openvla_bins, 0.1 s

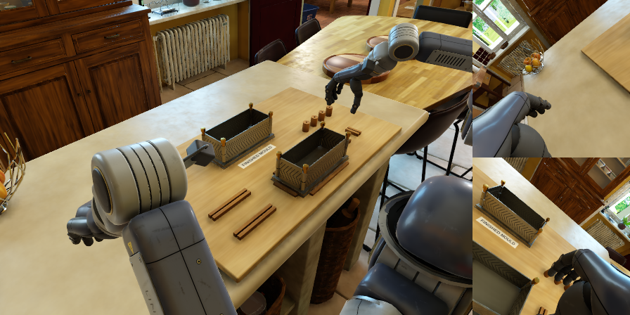R 307 -153 1004, 0 79 62, -72 -43 55, 59, tips 15 9 125, 21 84 125, 4 84 126, -13 84 122, -27 85 109. L -160 136 505, 1 80 59, 75 38 -54, 96, tips 15 12 123, 21 -106 124, 4 -106 125, -13 -107 122, -28 -104 102. Base. Camera 677, -1 -80 -60

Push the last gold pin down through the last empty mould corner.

134 128 120 128 128 128 160 128 128 128 128 128 128 128 128 128 128 128 128 128 128 128 128 128 128 128 128 128 255 128 128 128 128 128 128 128 128 128 128 128 128 128 128 128 128 128 128
